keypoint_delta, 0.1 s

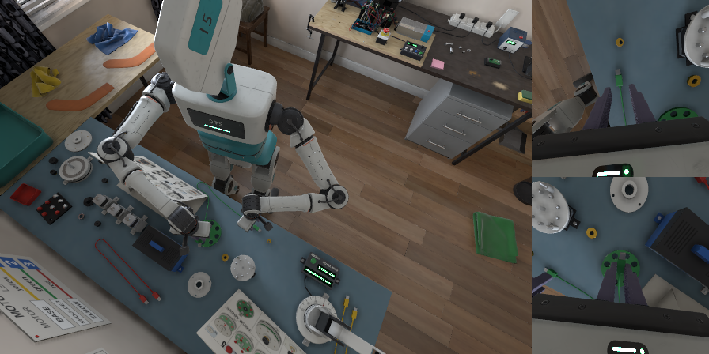R -247 971 180, 0 100 -3, -100 0 10, 15. L -38 1032 252, 0 100 0, -59 0 -81, 36. Base. Camera 1100, 1 91 42, 100 -1 0

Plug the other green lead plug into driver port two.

R500500500486500501515500498 L501504500502500505498500497 B500500500
